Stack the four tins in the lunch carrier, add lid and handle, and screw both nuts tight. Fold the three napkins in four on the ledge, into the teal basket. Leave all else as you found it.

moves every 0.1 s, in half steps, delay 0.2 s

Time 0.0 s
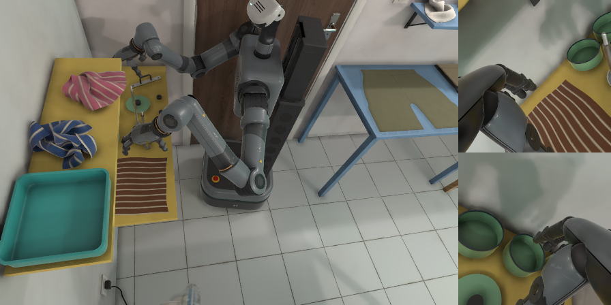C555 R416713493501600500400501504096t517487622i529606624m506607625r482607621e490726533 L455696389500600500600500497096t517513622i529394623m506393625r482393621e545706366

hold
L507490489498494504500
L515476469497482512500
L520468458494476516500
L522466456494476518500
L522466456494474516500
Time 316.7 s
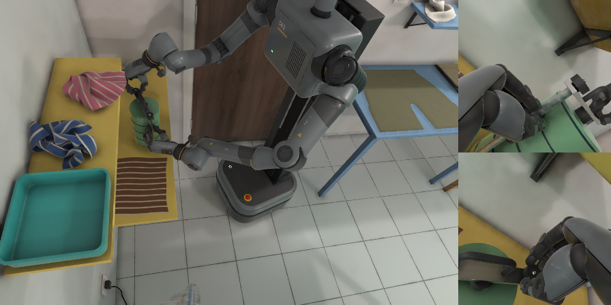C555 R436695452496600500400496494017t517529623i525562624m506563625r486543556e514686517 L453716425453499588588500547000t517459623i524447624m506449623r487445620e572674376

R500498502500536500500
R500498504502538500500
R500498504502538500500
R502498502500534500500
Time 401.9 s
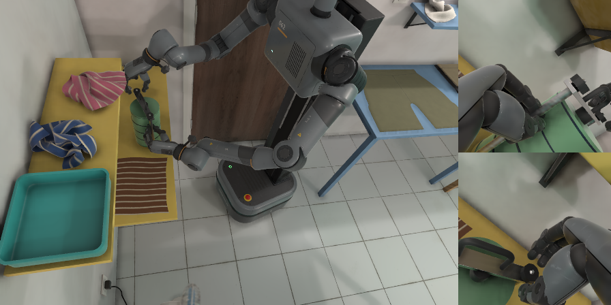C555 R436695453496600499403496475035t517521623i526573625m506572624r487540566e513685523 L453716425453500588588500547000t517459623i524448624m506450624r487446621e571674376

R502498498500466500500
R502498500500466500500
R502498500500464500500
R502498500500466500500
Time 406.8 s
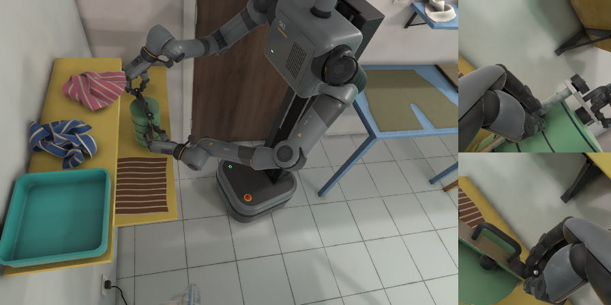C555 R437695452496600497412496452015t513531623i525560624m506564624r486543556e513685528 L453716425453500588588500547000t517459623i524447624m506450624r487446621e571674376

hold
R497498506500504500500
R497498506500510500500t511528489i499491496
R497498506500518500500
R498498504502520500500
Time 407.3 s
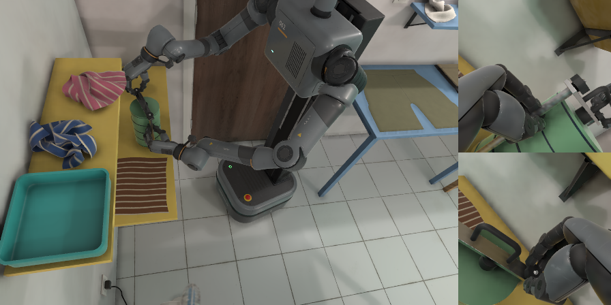C555 R437695453496600497411496454015t514531623i525560624m506564624r486543556e513685528 L453716425453500588588500547000t517459623i524447624m506450624r487446621e571674376

R498498504502522500500
R497498506500522500500
R497498506500522500500
R497498506500522502500
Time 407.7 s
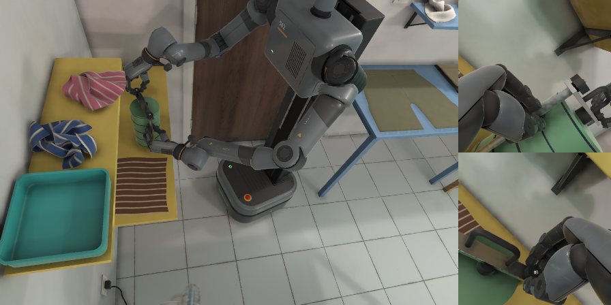C555 R437695453497600498406496467015t514530623i525560623m506564624r486543556e513685525 L453716425453500588588500547000t517459623i524447624m506450624r487446621e571674376

R497498506500520502500t512528489i499491497m500483492
R497498506502514500500
Lt506476490r500506497
hold
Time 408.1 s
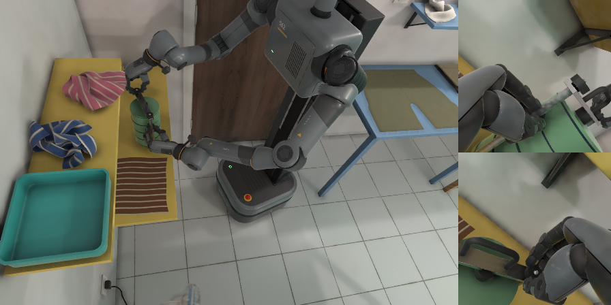C555 R437695453496600498403496477015t515530623i525560623m506564624r486543556e514686523 L453716425453500588588500547000t517459623i524447624m506450624r487446621e571674376

hold
Rt506515496i500495499m500491497
Rt499500500i500499500m500499500
Rt500499500i500501500m500501500
Rt501499500i500502500m500502500
Rt502499500i500503500m500502500
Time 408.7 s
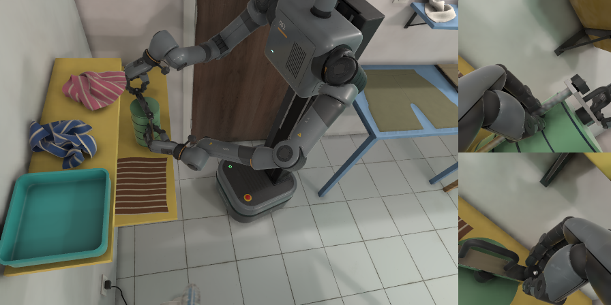C555 R437695453496600499402496479019t513528624i525561624m506565625r486543556e513686522 L453716425453500588588500547000t517459623i524447624m506450624r487446621e571674376

R500500504t501499500i500502500m500503500
Rt501492500i501508500m500507500r500499504
Rt502492500i501510500m500506500r500497506
Rt502495500r500498507
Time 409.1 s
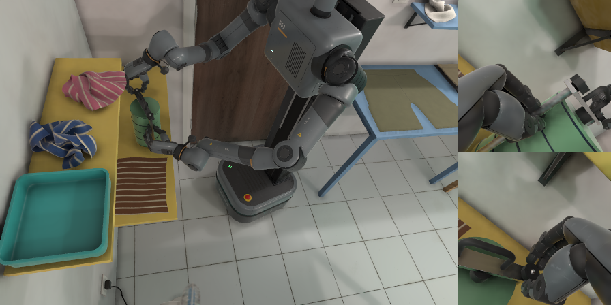C555 R436695453496600499402496480026t515525624i525566624m506569625r486543557e513686523 L453716425453500588588500547000t517459623i524447624m506450624r487446621e572674376

Rt501499500i500502500r500499506
Rt500501500r500500504
Rr500500503
hold
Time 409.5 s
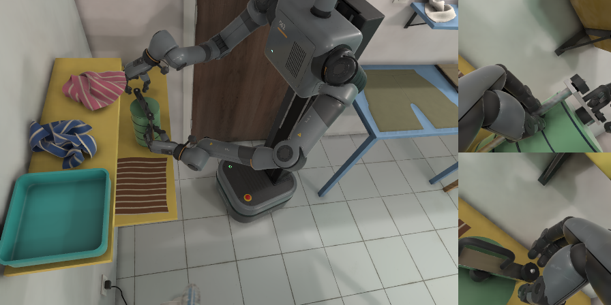C555 R436695454496600499402496480036t517520624i526573624m506573625r487540565e513686523 L453716425453500588588500547000t517459623i524447624m506450624r487446621e571674376

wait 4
R502498500
R502496500
R502494502500498500500e495496510
R502496502500486500500
R500498500500472500500
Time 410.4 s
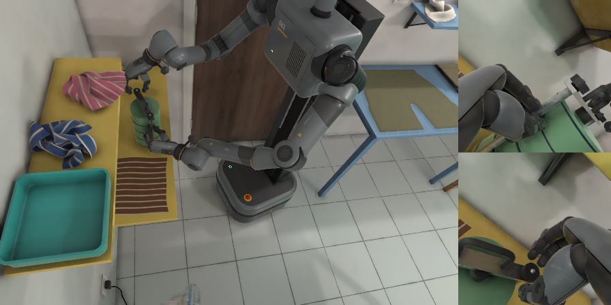C555 R436695453496600499402496480036t517521624i526573624m506573625r487540567e513686522 L453716425453500588588500547000t517459623i524447624m506450624r487446621e571674376

R500500500500466500500
R502498500498464500500
R502498500498466500500
R502498500500466500500
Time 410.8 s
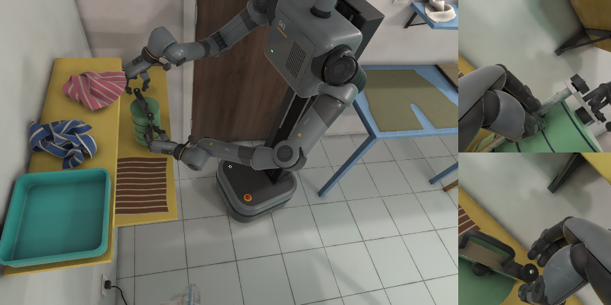C555 R436695453496600499408496460036t517521624i526573624m506573625r487540567e512684528 L453716425453500588588500547000t517459623i524447624m506450624r487446621e572674376

R500498500500466500500
R502500500500466500500
R500500500500466500500
R502500500500464500500
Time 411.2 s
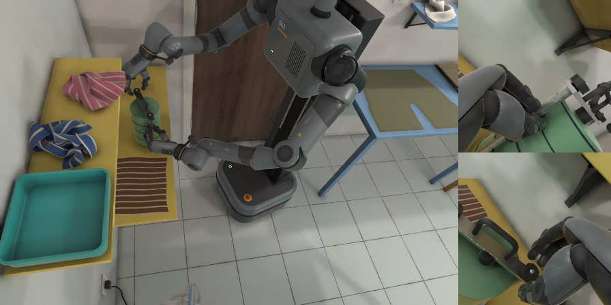C555 R436695453497600497421496438036t517521624i526573624m506573625r487540567e511682532 L453716425453500588588500547000t517459623i524447624m506450624r487446621e572674376

R500500500498466500500
R502500500498466500500
R502500500500466500500
R502500498500468500500
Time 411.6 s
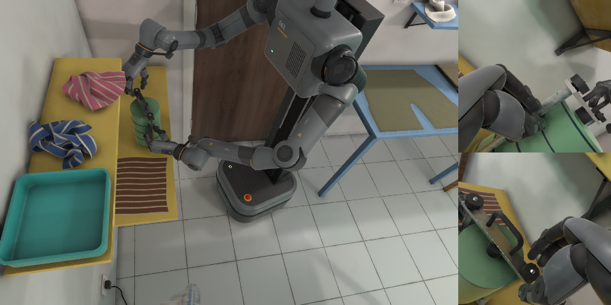C555 R436695453498600496440496420036t517521624i526573624m506573625r487540567e508680535 L453716425453500588588500547000t517459623i524447624m506450624r487446621e572674376

R500500498500480500500
R500498500
hold
hold
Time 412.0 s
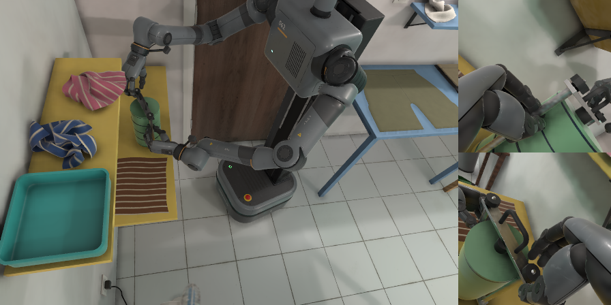C555 R436695453498600496456496410036t517521624i526573624m506573625r487540567e506677535 L453716425453500588588500547000t517459623i524447624m506450624r487446621e572674376

R502500500t500503500i500499501m500497500
Rt500505500i500496501m500495500
Rt500505500m500495500
Rt500505500i499494500m500495500
Rt500504500i499493500m500495500
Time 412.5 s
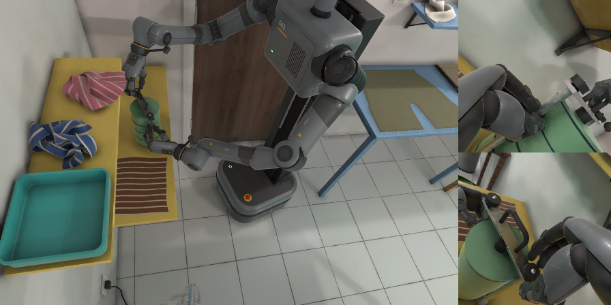C555 R436695453498600496456496410028t517525624i526570625m506569625r487540567e506678535 L453716425453500588588500547000t517459623i524447624m506450624r487446621e572674376

Rt500504500i499493500m500494500
Rt500504500i499493500m500494500
Rt500499500i500498499m500494500
Rt501506498i499493498m500497498
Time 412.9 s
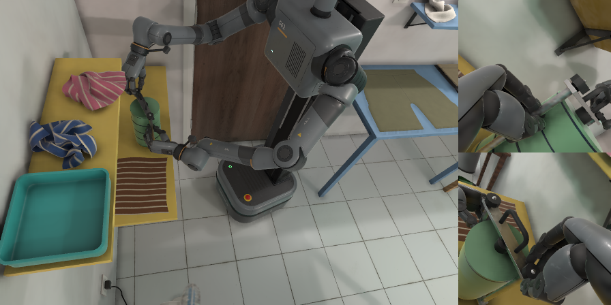C555 R436695453498600496456496410019t517527624i525564626m506562626r487540567e506678535 L453716425453500588588500547000t517459623i524447624m506450624r487446621e572674376

Rt502518494i499488496m500493496r500500498
Rt503529490i499484495m500489494r500500497
Rt503530489i499483494m500488494
R502500500500506500500t504529489i499482494m500487494r500500497
R500498500500514500500r500500497
R500498500500518500500
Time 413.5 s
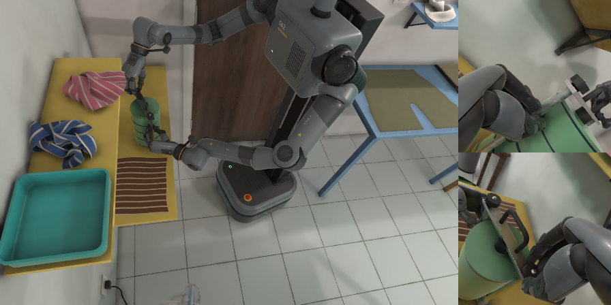C555 R436695453498600496454495411015t516530623i525563625m506561624r487540563e507678535 L453716425453500588588500547000t517459623i524447624m506450624r487446621e572674376

R500498502500520500500r500500497
R500500502500520502500
R500500502500520502500
R502500502502520500500t507529489r500501498
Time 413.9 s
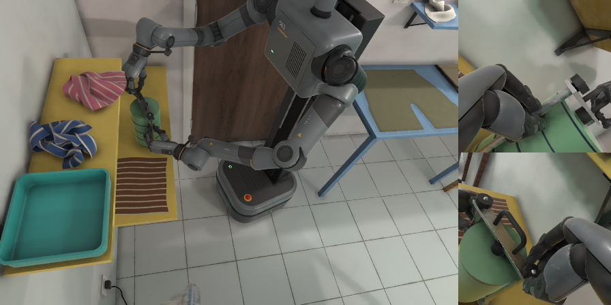C555 R436695453498600496444495417015t514530623i525563625m506561624r487540560e508679535 L453716425453500588588500547000t517459623i524447624m506450624r487446621e571674376

R502498502502518500500
R500498502500512500500
Rt510529488r500501499
hold
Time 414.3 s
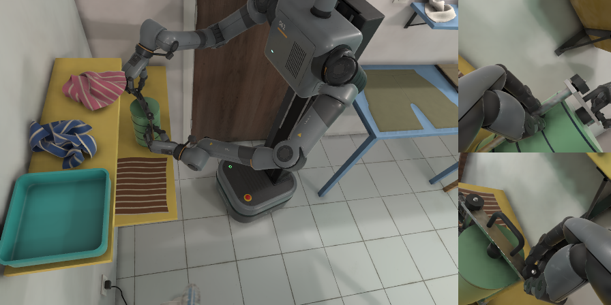C555 R437695453497600496434495425015t513530623i525562625m506562625r487541558e510681534 L453716425453500588588500547000t517459623i524447624m506450624r487446621e571674376

hold
R500500502502508500500
R500500502502516500500
R500500502500520500500
R500500502500522500500t512529489r500501499
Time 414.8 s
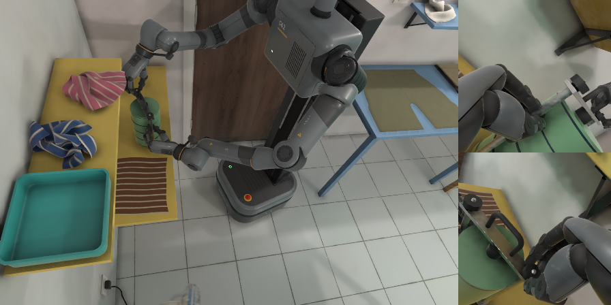C555 R436695453497600496431496428015t513530623i525562625m506562625r487542557e510681533 L453716425453500588588500547000t517459623i524447624m506450624r487446621e571674376

R500498502500522500500
R500498502500520500500
R502498500500520500500
R504498500500520500500
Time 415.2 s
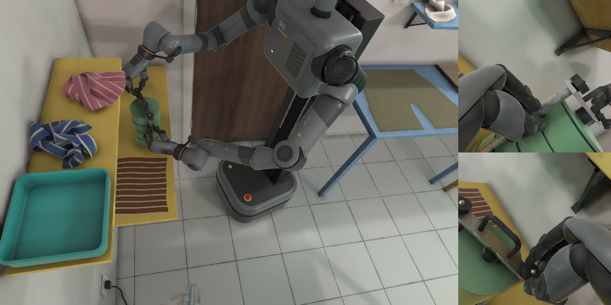C555 R436695453497600497421495438015t513530623i525562625m506561624r486543556e511683532 L453716425453500588588500547000t517459623i524447624m506450624r487446621e571674376

Rt512530488i498482493m500490495
hold
hold
Rt514530488
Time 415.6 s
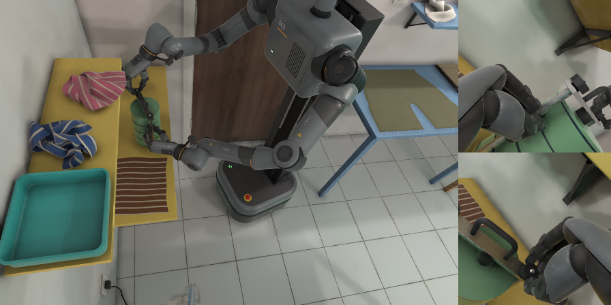C555 R436695454497600497416496446014t513530623i525562625m506559624r486543556e512684531 L453716425453500588588500547000t517459623i524447624m506450624r487446621e571674376

hold
R502498498
R502498498502504500500
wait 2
R502498498500510500500t515530488m500491496
R502498498500518500500
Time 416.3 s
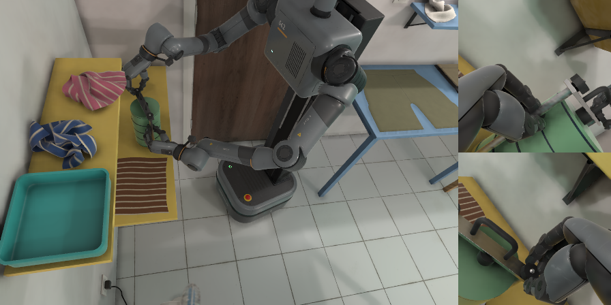C555 R436695454497600498416496446014t513530623i525562625m506559623r486543556e512683530 L453716425453500589589500547000t517459623i524447624m506450624r487446621e571674376

R502498498500520502500
R502498498500522502500
R502498500500522500500
R500498502500522500500
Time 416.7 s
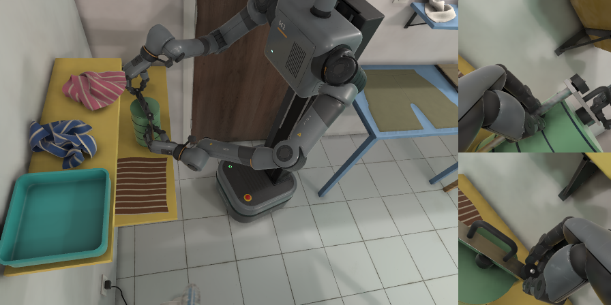C555 R437695453496600498411496455015t520530624i525562625m506560624r486543556e512684528 L453716425453500589589500547000t517459623i524447624m506450624r487446621e571674376

R500498502500520500500t506530488m500489495
R500498502500520500500
hold
hold
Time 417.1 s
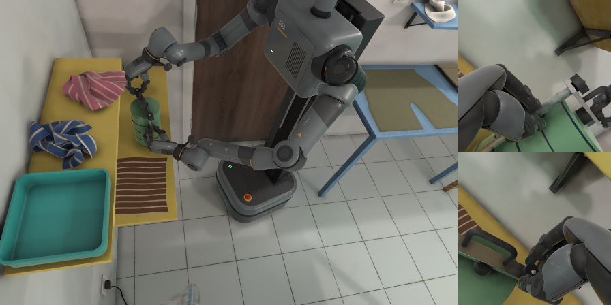C555 R437695453496600498405496468015t520530624i525562625m506561624r486543556e513685525 L453716425453500588588500547000t517459623i524447624m506450624r487446621e571674376

hold
R500498504500512500500t506530488
R500498504500520500500
R500498504500522502500
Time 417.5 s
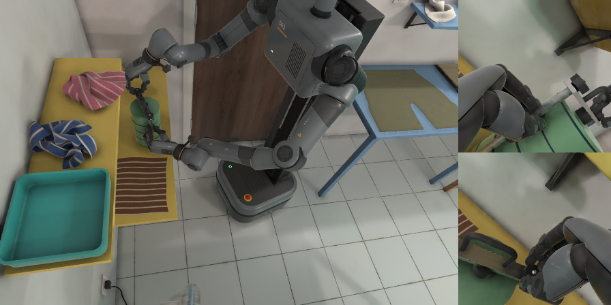C555 R437695453496600498404496472015t519529624i525561625m506561624r486543556e513685525 L453716425453500588588500547000t517459623i524447624m506450624r487446621e571674376

R500498504502522502500
R500498504502522500500i499484494m500486494
R500498504500522500500
R499498506500520500500
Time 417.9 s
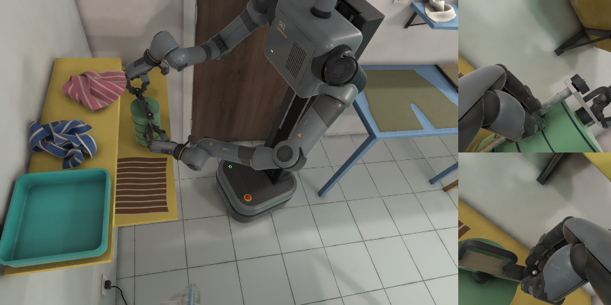C555 R437695453496600499401496486016t517529623i525561625m506562625r486543556e513686521 L453716425453500588588500547000t517459623i524447624m506450624r487446621e571674376

R499498506500518500500t502527489i499487495m500485493 Lt507476489
R497498506500514500500
hold
hold
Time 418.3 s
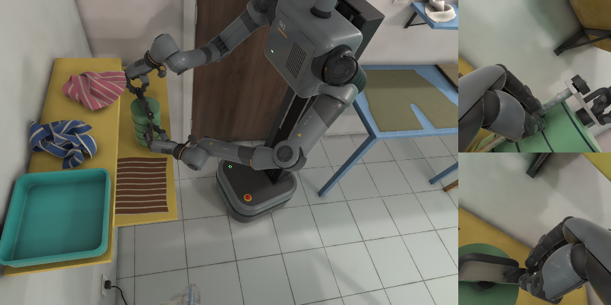C555 R437695453496600499400496497012t521531623i525558624m506562625r486543556e513686519 L453716425454500589589500546000t517459623i524447624m506450624r487446621e571674376

Rt502521493i499491497m500488495
Rt501508498i500497499m500496499
Rt500499500i500501500m500501500
Rt500499500i500501500
Rt500499500i500501500m500502500
Rt500499500i500501500m500503500
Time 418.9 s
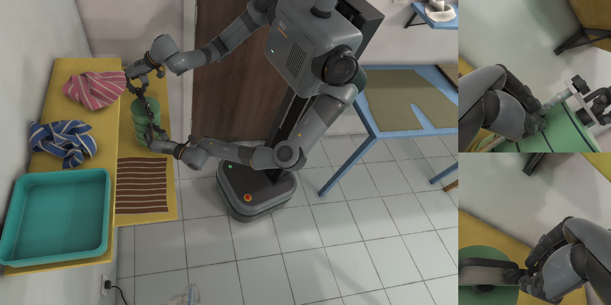C555 R437695453496600500400496500017t521528624i525561625m506563625r486543556e513686518 L453716425453500589589500547000t517459623i524447624m506450624r487446621e571674376

Rt499496499i501506499m500506500r500499502
Rt497490499i501512499m500510500r500499505
Rt496488499i501515499r500499505
Rt497493500i501509500r500499505
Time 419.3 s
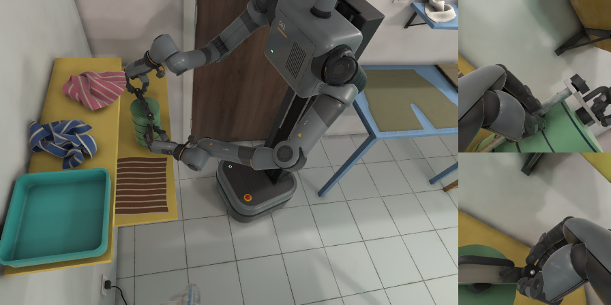C555 R436695454496600500400496500024t521525624i525565624m506568625r486542557e513686518 L453716425453500588588500547000t517459623i524447624m506450624r487446621e571674376

Rt498499500i500503500r500499505
Ri500499501r500499504
Rr500499503
Ri500499500
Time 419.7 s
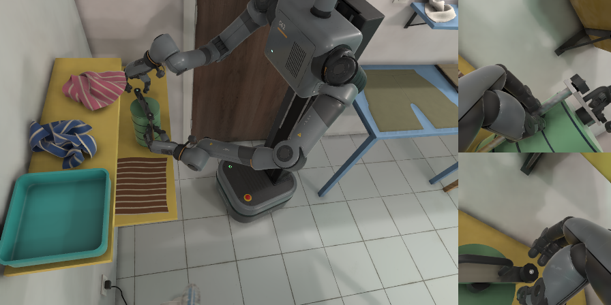C555 R436695454496600500400496500042t517517623i526576624m506575625r487541564e513686519 L453716425453500588588500547000t517459623i524447624m506450624r487446621e571674376

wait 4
R502492500
R502484500
R502480500
R504480500500498500500
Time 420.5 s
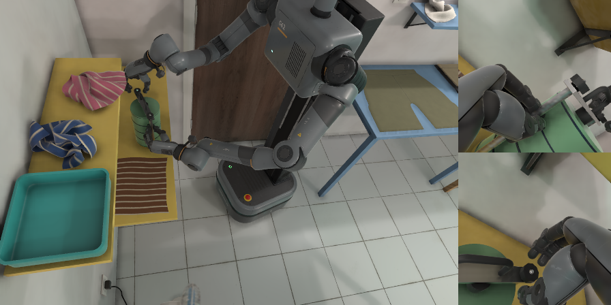C555 R436695454496600500400496500040t517518623i526575624m506575625r487540566e513686518 L453716425453500588588500547000t517459623i524447624m506450624r487446621e571674376

R518486504500490500500
R531492507500482500500
R537496510500478502500e515508536
R537496508502476502500
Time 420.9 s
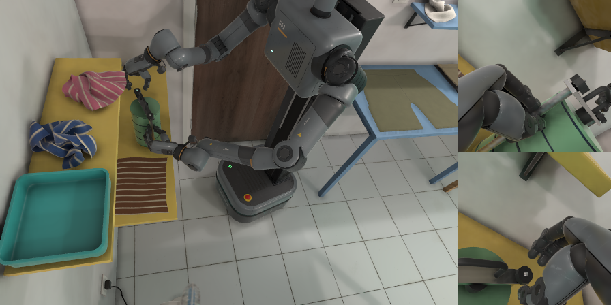C555 R439691454496600500400496495040t517518623i526575624m506575625r487540566e514686520 L453716425453499588588500547000t517459623i524447624m506450624r487446621e572674376

R534494497502474500500
R530490485500474498500
R526490480500474498500
R526488480500474500500
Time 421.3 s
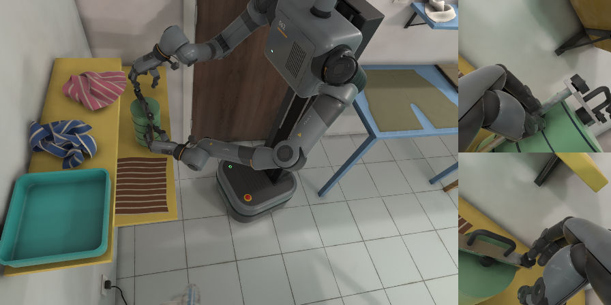C555 R446690455495600499403495477040t517518623i526575624m506575625r487540566e516687526 L453716425453500588588500547000t517459623i524447624m506450624r487446621e571674376

R526488480500474500500 Lt505476489r500505497
R526490480500472500500
R526490480500472500500
R526490478498472500500
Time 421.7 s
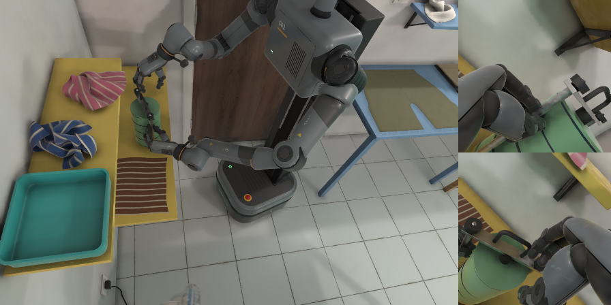C555 R451688451495600499408495461040t517518623i526575624m506575625r487540566e516687527 L453716425453500588588500547000t517459623i524447624m506450624r487446621e572674376

R519494474498470500500
R509498469500468500500
R505500466500466500500
R506502464500466498500
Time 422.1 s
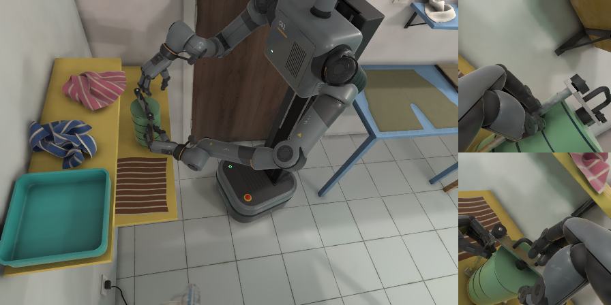C555 R456686445496600497421495439040t517518623i526575624m506575625r487540566e514686527 L453716425453500588588500547000t517459623i524447624m506450624r487445620e571674376

R506502464500466500500
R507500467500466500500
R507500467500464500500
R505502466498466500500
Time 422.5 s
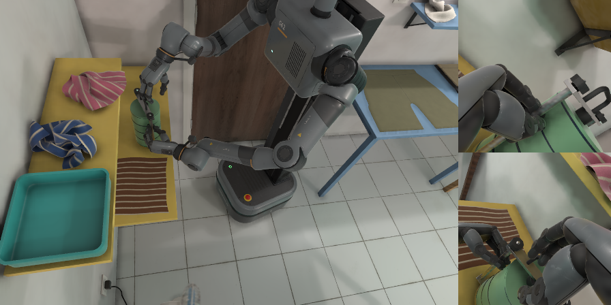C555 R457687438497600497436496423040t517518623i526575624m506575625r487540566e512684526 L453716425453500588588500547000t517459623i524447624m506450624r487445620e572674376

R497506468498468500500
R489510471500468500500
R485510472500468500500
R485512472500466500500
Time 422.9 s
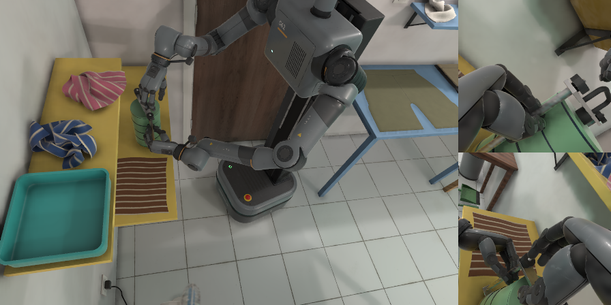C555 R457688430498600496460495408040t517518623i526575624m506575625r487540566e506680522 L453716425453500588588500547000t517459623i524447624m506450624r487445620e572674376

R487512473500468500500
R488510475498470500500
R494506483498482500500
hold
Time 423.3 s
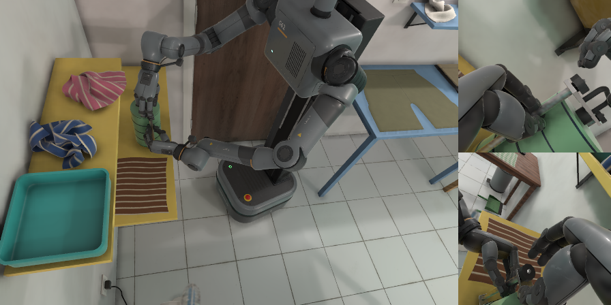C555 R454691424499600496484496401040t517518623i526575624m506575625r487540566e502676518 L453716425453500588588500547000t517459623i524447624m506450624r487445620e572674376

hold
hold
R500498500500500500500
R500500500t500502500i500498500m500498499
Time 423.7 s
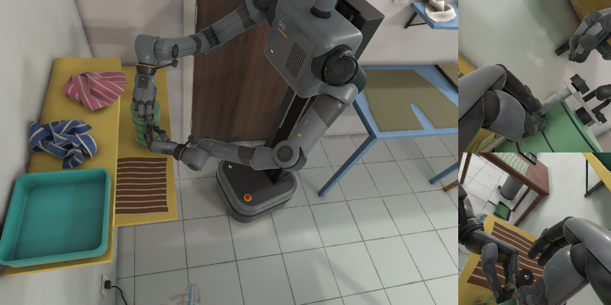C555 R453691423499600495489495401040t517518623i526575624m506575625r487540566e501675517 L453716425453500588588500547000t517459623i524447624m506450624r487445620e572674376

R500506502500506500500t500503500i500499500
R502512504500510500500t501510499i500496500m500494499r500500498
R502514504500512500500t500501500i500499500m500499500r500500501
R502514502500510500500t500507499i500496499m500496499r500500499
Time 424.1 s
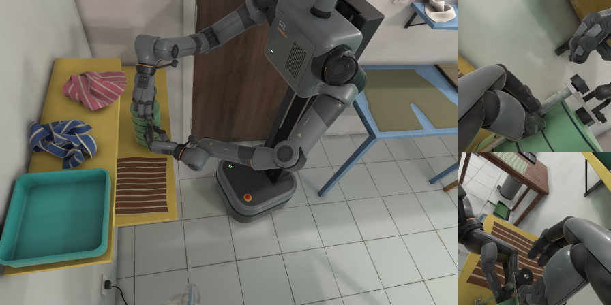C555 R453692423500600495487495401036t517520623i526573624m506573624r487540566e502676517 L453716425453500588588500547000t517459623i524447624m506450624r487445620e572674376

R502510500500508500500t500497501i500501500m500502501r500500501
R502508498t500497501r500500501
Rm500503501
R500500500502502500500
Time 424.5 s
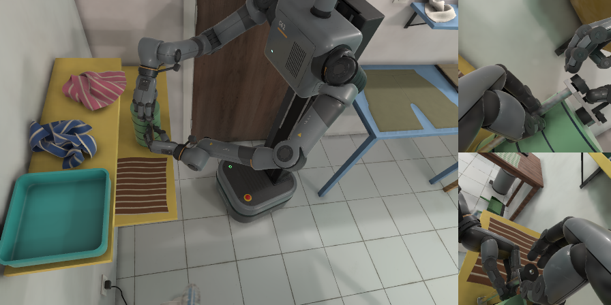C555 R453695424499600495480495402030t517524623i526571624m506571624r487540566e504678518 L453716425453500588588500547000t517459623i524447624m506450624r487445620e572674376

Rt500498500
R502500500
Rt500504500i500498500m500497500
R502498500498500502500t500505500i500496500m500494500
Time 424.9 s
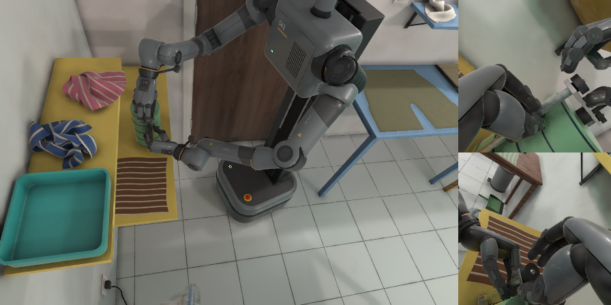C555 R453695423499600496479496402035t517521624i526573624m506573625r487540567e503678518 L453716425453500588588500547000t517459623i524447624m506450624r487445620e572674376

R502498500t500505500
Rt499500500i500496500m500494500
Rt500499500i500496500m500494500
Ri500496500m500494500
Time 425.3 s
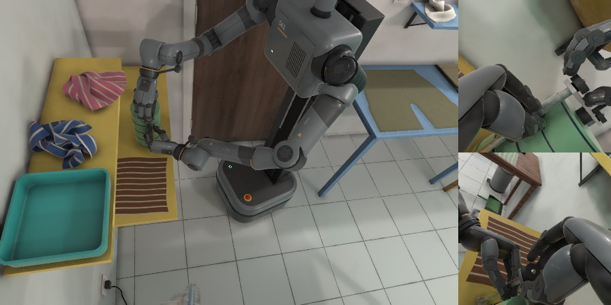C555 R453695424499600495479495402027t517524624i525568624m506567625r487540567e504678518 L453716425453500588588500547000t517459623i524447624m506450624r487445620e571674376

Ri500496500m500494500
Ri500496500m500499499
Ri500496500
Rt500504500i500499500m500496499
Rt501514497i500496498m500492497r500500498
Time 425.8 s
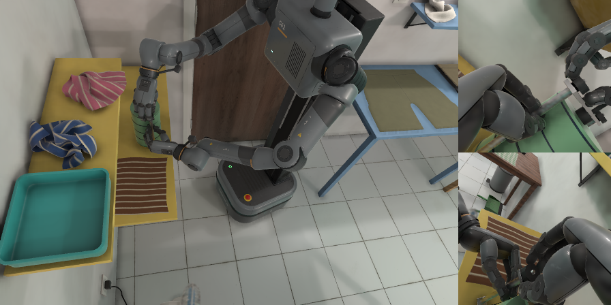C555 R453695423499600495479495402024t517523624i525563625m506563625r487540567e504678518 L453716425453500588588500547000t517459623i524447624m506450624r487445620e572674376

Rt502524493i499490496m500487495r500500497
Rt502531489i499486495m500484493r500500497
R502498500500506500500t500528490m500484493r500500497
R502498500500514500500i499487496r500500497
R502498502498518502500t499527490r500500497 Lr500504498
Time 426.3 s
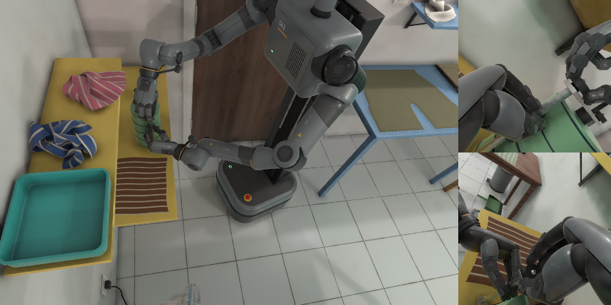C555 R453695423499600495479495402017t520527623i525562624m506560625r487540564e504678518 L453716425453500588588500547000t517459623i524447624m506450624r487445620e572674376

R502498502498518502500t499527490r500500497
R502498502500518500500m500484492r500500497
R500498500500518500500
R500500502500518500500m500483492r500501498
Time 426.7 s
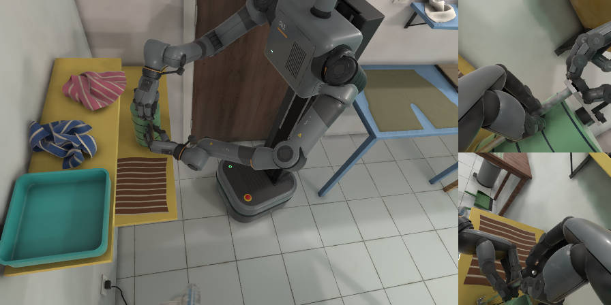C555 R453695423498600495466495406016t517528623i525561624m506560625r487540560e506680518 L453716425453500588588500547000t517459623i524447624m506450624r487445620e572674376

R500498502500518500500
hold
Rt505526490m500482491r500501499
hold
